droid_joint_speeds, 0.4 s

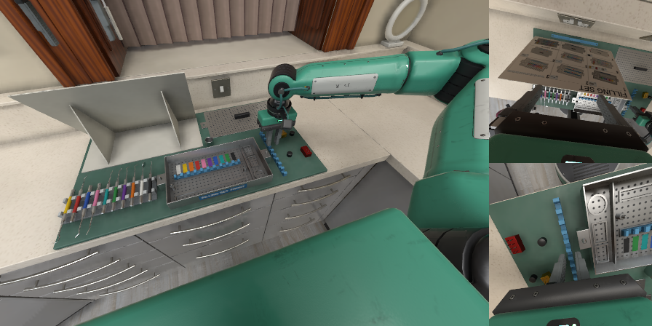R joints 109 54 -112 115 -83 79 -119, 522 -260 75, 0 0 -100, 4 100 0, 19. L joints 130 15 -127 52 -46 98 27, 713 183 372, 0 0 -100, -1 -100 0, 110. Torso joints 616. Base. Camera 128 -26 502, 60 -20 -77, -31 -95 0

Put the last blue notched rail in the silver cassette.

[-0.08, 0.01, -0.03, 0.01, -0.09, -0.07, -0.03, 0.83, 0.00, 0.00, 0.00, 0.00, 0.00, 0.00, 0.00, 0.00, 0.000, 0.000, 0.000, 0.000]
